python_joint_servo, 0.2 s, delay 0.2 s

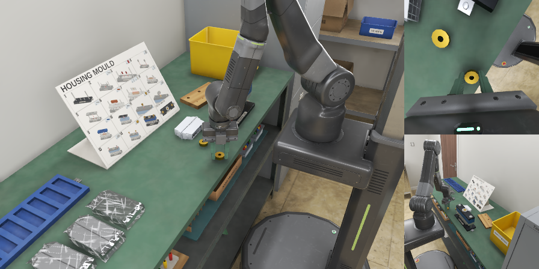R joints -48 44 119 0 17 -73, 325 197 21, 0 0 -100, -87 -50 0, 31. Torso joints 519. Base. Camera -60 1014 761, 39 -71 -59, -88 -47 -2
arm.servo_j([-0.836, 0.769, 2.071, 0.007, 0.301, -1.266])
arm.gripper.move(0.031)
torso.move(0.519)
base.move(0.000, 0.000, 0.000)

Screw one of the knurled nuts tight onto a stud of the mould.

arm.servo_j([-0.756, 0.611, 2.084, 0.005, 0.448, -1.485])
arm.gripper.move(0.021)
